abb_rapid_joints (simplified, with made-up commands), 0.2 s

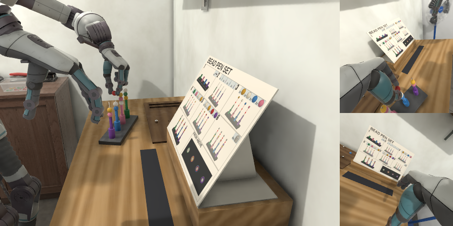R joints 67 85 -75 136 -136 60 -118, 489 -348 289, 0 0 -100, 100 0 0, 119, tips 21 -14 152, 30 130 154, 6 130 155. L joints 52 64 -69 129 46 -50 46, 487 138 192, -10 -19 -98, -89 45 0, 6, tips 21 -38 153, 24 -72 155, 9 -55 81. Torso joints 566. Base. Camera 720 -845 482, -1 93 -37, 100 1 -1
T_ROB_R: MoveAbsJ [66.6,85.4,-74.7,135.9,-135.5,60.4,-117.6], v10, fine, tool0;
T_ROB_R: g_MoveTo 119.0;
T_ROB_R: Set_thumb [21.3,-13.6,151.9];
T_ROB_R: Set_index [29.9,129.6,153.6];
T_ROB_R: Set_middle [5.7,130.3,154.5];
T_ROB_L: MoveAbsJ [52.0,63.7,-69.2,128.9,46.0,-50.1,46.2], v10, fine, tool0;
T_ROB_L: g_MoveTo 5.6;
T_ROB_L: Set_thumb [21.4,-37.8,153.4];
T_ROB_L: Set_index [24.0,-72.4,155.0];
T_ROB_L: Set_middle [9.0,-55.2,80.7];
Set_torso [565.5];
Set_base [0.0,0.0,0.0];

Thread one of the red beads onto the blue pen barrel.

T_ROB_R: Set_thumb [21.2,-13.5,151.9];
T_ROB_R: Set_index [30.0,129.5,153.6];
T_ROB_L: MoveAbsJ [51.7,63.7,-69.3,128.7,45.7,-49.7,46.2], v20, fine, tool0;
T_ROB_L: g_MoveTo 0.0;
T_ROB_L: Set_thumb [21.6,-45.7,151.6];
T_ROB_L: Set_index [24.8,-65.9,152.9];
T_ROB_L: Set_middle [9.0,-55.3,80.6];
Set_base [0.1,0.0,0.0];
